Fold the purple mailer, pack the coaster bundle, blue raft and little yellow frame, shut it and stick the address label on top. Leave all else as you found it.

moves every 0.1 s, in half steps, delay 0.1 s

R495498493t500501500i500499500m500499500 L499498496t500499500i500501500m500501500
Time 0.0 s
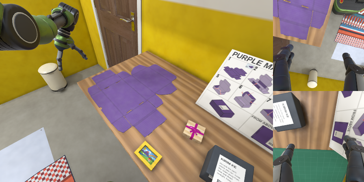C545 R615590290503600502566497575126t500425646i512574647m488574647e558508247 L412590407500600500434500425126t500575645i512426647m488426647e421519333

R485502503506504501500t500509500i500491500m500491500 L515504497502506496500t500491500i500509500m500509500
R476510526514510500500t500512500i500488500m500488500 L539512497508514490500t500488500i500512500m500512500
R461520560528520498500t500511500i500489500m500489500 L579520495513528479500t500489500i500511500m500511500
R447528592540532499500t500510499i500490499m500490499 L616526493517540472500t500489500i500511500m500511500
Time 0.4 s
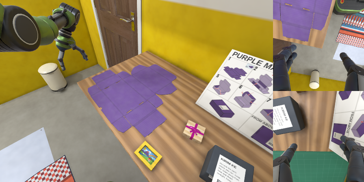C545 R613591293502600506568494573112t500434646i512564647m488564647e557509247 L415591408503600501431503428113t500566646i512436647m488436647e422520332

R428524615547542502500t500511500i500489500m500489500 L644522487518548466500t500489500i500511500m500511500
R416514625552546506500t500511500i500489500m500489500 L659514481517548464500t500489500i500511500m500511500
R404502626553548507500t500512500i500488500m500488500 L662502474514548464500t500489500i500511500m500511500
R399492625553550510500t500511500i500489500m500489500 L663492469510546464500t500489500i500511500m500511500
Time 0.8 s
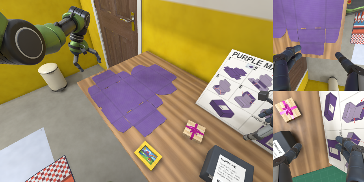C545 R602595312505596529582480553088t500447646i512552647m488552647e551514246 L438594406522597507417522448088t500553646i512448647m488448647e427525324

R395486623553550510500t500511500i500489500m500489500 L662486467508544466500t500489500i500511500m500511500
R394484621552550513500t500504500i500497500m500497500 L662484464506542467500t500489500i500511500m500511500
R392482622554548512500t500515498i500488499m500488499 L662482464506542467500t500489500i500511500m500511500
R392482622554548512500t500502500i500498500m500498500 L662482464506542467500t500491499i500507499m500507499
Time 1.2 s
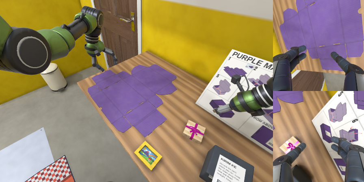C545 R586593333512585552594474522067t500457646i512542647m488542647e539522242 L465592401541591504413540471063t500541646i512460647m488460647e432527319

R392482622554548512500t500515497i500487498m500487498 L662480464506542467500t500497500i500503500m500503500
R391484620555548513500t500497500i500501500m500501500 L662480464506542467500t500492498i500506499m500506499
R402484608551544511500 L662478464506542467500t500482496i500514498m500514498
R417488588543536510500t500493501 L661480463505542465500t500494499i500505499m500505499
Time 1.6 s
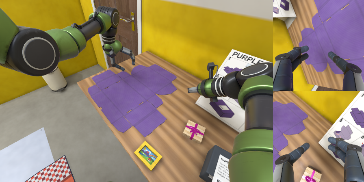C545 R569590354523568569597478489051t500466644i512534646m488534646e528528239 L492589396556582495417556493048t500532645i512467646m488467646e438527318

R445492557531526506500 L661480463505542465500t500505501i500497500m500497500
R470496530 L663480462505542465500i500493501m500493501
L646480466504536471500
L622482470505530475500
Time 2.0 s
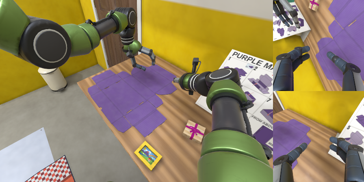C545 R561589364531558575595485472060t500461645i512538646m488538646e522529240 L519586390568571482430571513047t500532645i512468646m488468646e446523321

R498498497 L582488478503520483500
L543492485
L513496491501504494500
hold
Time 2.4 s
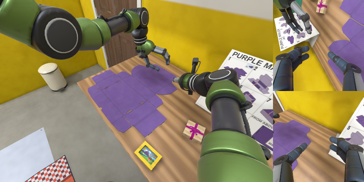C545 R561589364531557576595485472060t500461645i512538646m488538646e522529240 L533584387572565475439576521049t500534645i512467646m488467646e453519324

hold
hold
hold
hold
hold
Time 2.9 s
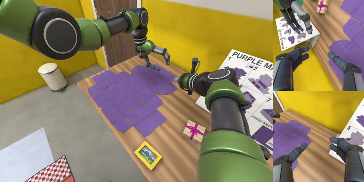C545 R561588364531557576595485472060t500461645i512538646m488538646e522529240 L533584387572564475440577521049t500534645i512467646m488467646e453519324

R498498494
hold
L498500494
hold
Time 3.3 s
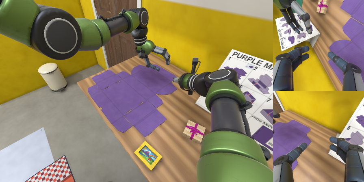C545 R561588364531557576595485472060t500461645i512538646m488538646e522529239 L533584387572564475440577521049t500534645i512467646m488467646e453519324

L498500494
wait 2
B500505499
B501513497
B502523494
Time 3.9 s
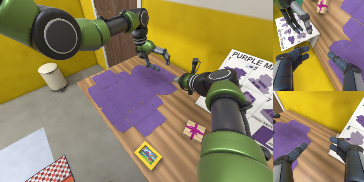C545 R561588364531557576595485472060t500461645i512538646m488538646e521529240 L533584387572564475439577521049t500534645i512467646m488467646e453519324

B503531493
B503539491
B503546490
R494500499 B504553488
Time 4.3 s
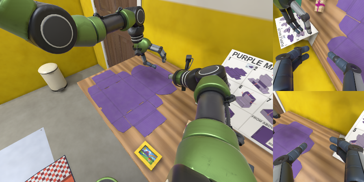C545 R555588370533557575594485470060t500461645i512538646m488538646e513529247 L528584394572564473440577523049t500534645i512467646m488467646e446519333

B505558487
B505562485
B505564485
B506566484
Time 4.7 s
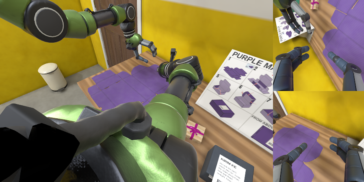C545 R544588383536557574593485467060t500461645i512538646m488538646e497529262 L517584408571564471441577525049t500534645i512467646m488467646e434519350

B506566485
B505565485
B505563485
B505560486
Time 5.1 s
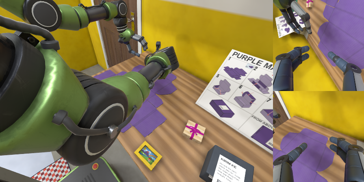C545 R532589400539557572592485463060t500461645i512538646m488538646e480529279 L506584425569564467442577527049t500534645i512467646m488467646e420519371

B504555487
B504548489
B504542490
B503534492
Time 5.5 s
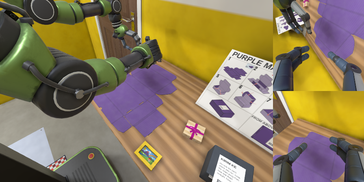C545 R522588413542557571590485459060t500461645i512538646m488538646e466529295 L498584440568564465443577529049t500534645i512467646m488467646e410519388

B502526494
B501517496
B500508498
hold
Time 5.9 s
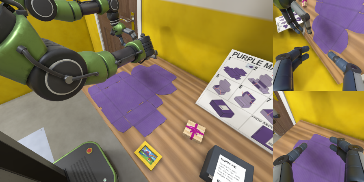C545 R518589420543557570589485457060t500461645i512538646m488538646e459529303 L494584447568564463444577531049t500534645i512467646m488467646e405519397

hold
hold
hold
hold
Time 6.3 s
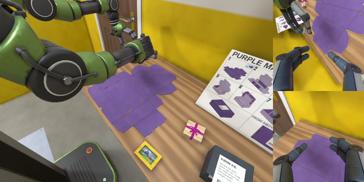C545 R518588419543557570589485457060t500461645i512538646m488538646e459529303 L494584446567564463444577531049t500534645i512467646m488467646e405519398

hold
hold
hold
hold
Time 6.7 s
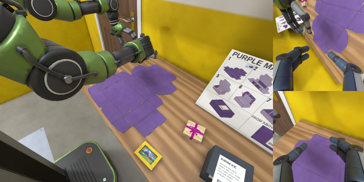C545 R517588420543557570589485457060t500461645i512538646m488538646e459529303 L493584447567564463444577531049t500534645i512467646m488467646e405519398

hold
hold
hold
hold
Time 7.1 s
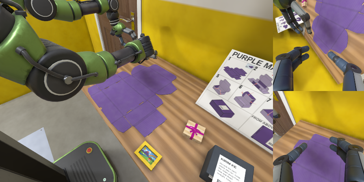C545 R518588420543557570589485457060t500461645i512538646m488538646e459529303 L494584447567564463444577531049t500534645i512467646m488467646e405519398

R497504497e521492525 L496504496e523482522
R496516496e521504525 L496516496e523494522
R497534494e521520525 L497534494e523510522
R499552496e522532526 L499552496e525520523
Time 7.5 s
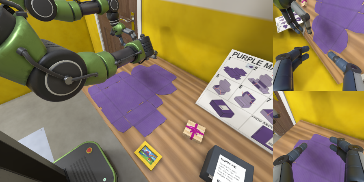C545 R517589420543557570589485457060t500461645i512538646m488538646e459530303 L494585447567564463444577531049t500534645i512467646m488467646e405520398

R499568496e523538530 L499566496e528526526
R499566499e522540529 L497566497e526530525
R497562497e522542526 L497562497e525530523
R497554497e521542525 L496556496e523532522
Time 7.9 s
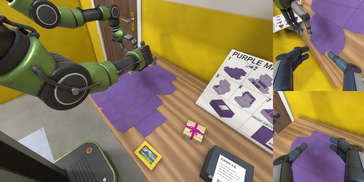C545 R518599420543557570589485457060t500461645i512538646m488538646e459538304 L494594447567564463444577531049t500534645i512467646m488467646e405528398

R496554496e521542525 L496554496e523532522
R496554496e521542525 L496554496e523532522
R497554497e521542525 L496554496e523532522
R497554497e521542525 L497554497e523532522
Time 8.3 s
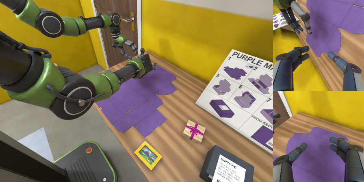C545 R517608420543557570589485457060t500461645i512538646m488538646e459547304 L494604447567564463444577531049t500534645i512467646m488467646e405537398

R499548499e518542522 L499548496e522534520
R499534496e515538519 L499534496e521528519
R499518496
L496506496
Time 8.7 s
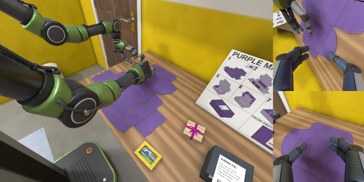C545 R517616420543557570589485457060t500461645i512538646m488538646e459556304 L494612447567564463444577531049t500534645i512467646m488467646e405546398

hold
hold
R497500497
hold
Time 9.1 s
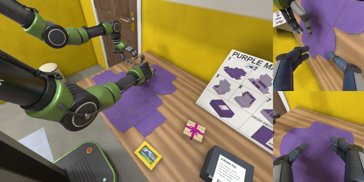C545 R518617420543557570589485457060t500461645i512538646m488538646e459558303 L493613447567564463444577531049t500534645i512467646m488467646e405548398

R497502497
R493516501
R487534504499500501500
R487544504 L493518498
R489544503 L487540504
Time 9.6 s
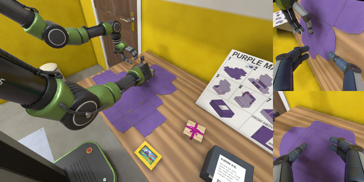C545 R517619420543557570589485457060t500461645i512538646m488538646e459557304 L493613447567564463444577531049t500534645i512467646m488467646e405548398

R493540498 L490554504
R494536497 L496552498
R496526496 L504536490
L510518488
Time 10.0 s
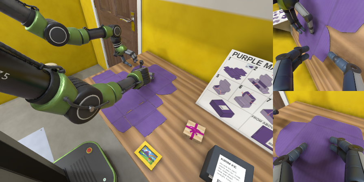C545 R516626421543557570589485457059t500461645i512538646m488538646e461556307 L493620448567564463444577531049t500534645i512467646m488467646e406546400

Rt500499501 L514508486
L517502486
Rt500498501 L519500485
L516500485
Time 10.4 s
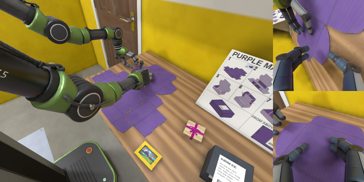C545 R516626421542557571589487457058t500462645i512538646m488538646e462555308 L495622447568564463444577531048t500533645i512467646m488467646e408544401

Rt500497501 L514500486t500502501
L512502486
Rt500495502
Rt500493502 L507502487
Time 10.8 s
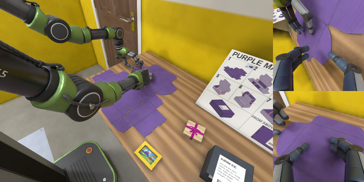C545 R516626421542557571589487457056t500464645i512538646m488538646e462555309 L496622446567565464443576531050t500535645i512467646m488467646e410543401

L506500486
R497516494t500492501 L503498486
Rt500491501 L502496484t500499501
L499494484t500498501
